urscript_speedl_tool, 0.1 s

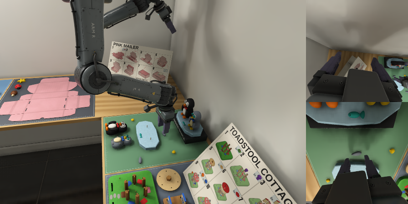R 82 684 726, 0 100 0, 42 0 -91, 45. L 123 334 1204, 55 83 9, 15 0 -99, 94. Base. Camera 1514, 3 59 81, 100 -5 0

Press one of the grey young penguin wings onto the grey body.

speedl(in_tool([0.000, 0.000, 0.000, 0.00, 0.00, 0.00]), a=5) # right
rq_move(132) # right
speedl(in_tool([0.000, 0.000, 0.000, 0.00, 0.00, 0.00]), a=5) # left
rq_move(0) # left
set_base([0.000, 0.000, 0.00])
